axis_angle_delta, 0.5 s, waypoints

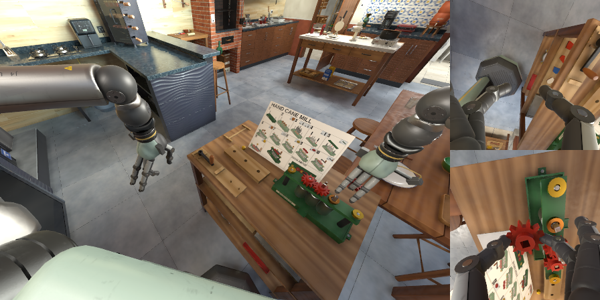R 520 -377 209, 1 0 -100, -78 62 -1, 43, tips 0 -31 144, 23 79 145, 0 29 146, -23 85 142. L 417 316 235, 1 -1 -100, 94 -35 1, 41, tips 0 31 144, 23 -102 129, 0 -29 146, -23 -102 129. Base. Camera 133 17 676, 68 15 -72, 22 -98 0

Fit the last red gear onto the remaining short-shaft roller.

right position: -3.3 7.1 1.4; rotation: -0.06 0.45 -0.89 1.3; gripper: 2.8; thumb: 0.0 1.9 -0.5; index: 0.0 0.0 0.0; middle: 0.0 -2.9 -0.9; ring: 0.0 0.4 -0.3
left position: 0.0 0.0 0.0; rotation: -0.97 -0.22 0.06 0.1; gripper: 4.2; thumb: 0.0 0.1 0.0; index: 0.0 0.1 0.1; middle: 0.0 0.0 0.0; ring: 0.0 0.1 0.0
base: 0.0 0.0 0.0
